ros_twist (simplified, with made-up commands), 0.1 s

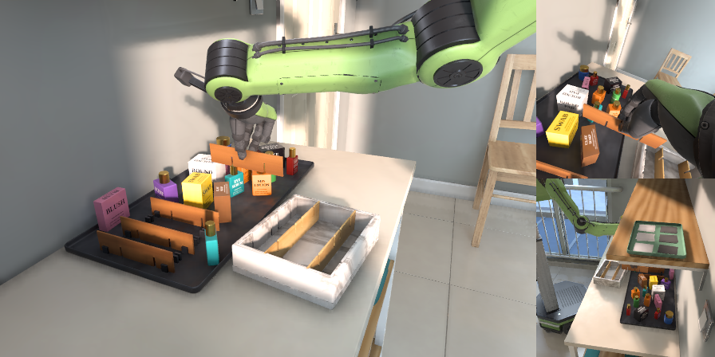R 371 -673 931, 11 -26 -96, -66 -74 12, 0, tips 15 41 124, 24 55 125, 6 54 125, -10 42 56. Base. Camera 475 20 1189, -19 -89 -41, -98 22 -1

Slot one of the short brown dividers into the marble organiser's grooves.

twist: {linear: {x: 0.011, y: 0.006, z: -0.001}, angular: {x: 0.00, y: 0.00, z: 0.00}}
gripper: {position: 0.000}
thumb: {thumb_x: 0.000, thumb_y: 0.000, thumb_z: 0.000}
index: {index_x: 0.000, index_y: 0.000, index_z: 0.000}
middle: {middle_x: 0.000, middle_y: 0.000, middle_z: 0.000}
ring: {ring_x: 0.000, ring_y: 0.000, ring_z: 0.000}
cmd_vel: {linear: {x: -0.046, y: 0.000}, angular: {z: -0.09}}
